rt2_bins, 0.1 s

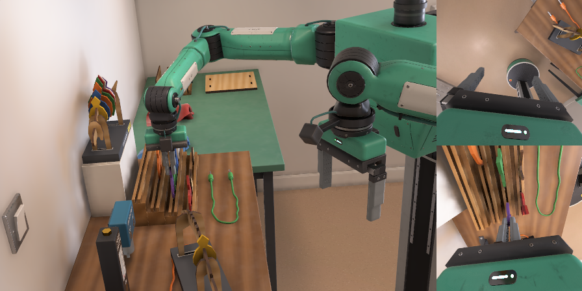R 581 -328 148, 0 1 -100, -91 41 1, 5. L 528 347 375, 0 -1 -100, -1 -100 1, 110. Camera 1054 951 852, -40 -81 -43, -88 47 -7

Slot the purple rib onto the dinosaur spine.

0 130 135 139 127 128 142 255 128 128 128 128 128 128 0
